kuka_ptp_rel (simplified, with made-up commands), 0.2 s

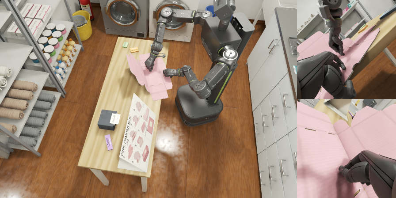R joints 85 36 -104 98 57 -42 44, 556 -58 16, 1 2 -100, 82 57 2, 0, tips 29 47 98, 17 49 107, 4 34 54, -8 31 49, -18 32 46. L joints 80 36 -122 127 -11 -62 103, 438 19 -5, 36 -21 -91, -79 46 -42, 18, tips 14 -18 90, 14 -60 91, 5 -36 63, -8 -33 56, -18 -33 50. Torso joints 698. Base. Camera 888 1046 1448, -14 -50 -86, -96 27 1

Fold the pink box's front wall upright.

R: PTP_REL {A1 0.01, A2 0.06, A3 0.01, A4 0.12, A5 -0.08, A6 -0.04, A7 0.08}
L: PTP_REL {A1 2.50, A2 -2.16, A3 2.38, A4 0.49, A5 11.29, A6 -4.80, A7 -1.79}
L: GRIP(18.5)
